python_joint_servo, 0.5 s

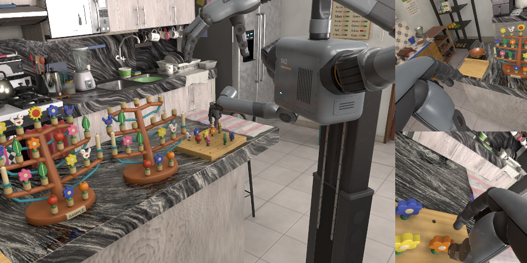R joints -28 11 53 99 2 -55 42, 99 -739 106, 3 -13 -99, 2 -99 13, 11, tips 17 27 124, 25 66 125, 6 44 75, -13 40 66. L joints 78 100 -40 106 119 -73 27, 531 278 641, -2 -34 -94, -96 26 -7, 96, tips 17 13 122, 29 -106 123, 6 -107 125, -18 -107 121. Torso joints 885. Base. Camera 836 969 743, -33 -88 -35, -93 36 -3
right.servo_j([-0.490, 0.186, 0.917, 1.733, 0.039, -0.954, 0.734])
right.gripper.move(0.011)
right.move_thumb(0.017, 0.027, 0.124)
right.move_index(0.025, 0.066, 0.125)
right.move_middle(0.006, 0.044, 0.075)
right.move_ring(-0.013, 0.040, 0.066)
left.servo_j([1.364, 1.744, -0.696, 1.852, 2.082, -1.281, 0.471])
left.gripper.move(0.096)
left.move_thumb(0.017, 0.013, 0.122)
left.move_index(0.029, -0.106, 0.123)
left.move_middle(0.006, -0.107, 0.125)
left.move_ring(-0.018, -0.107, 0.121)
torso.move(0.885)
base.move(0.000, 0.000, 0.000)

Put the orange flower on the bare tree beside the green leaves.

right.servo_j([-0.463, 0.179, 0.909, 1.665, 0.009, -0.879, 0.741])
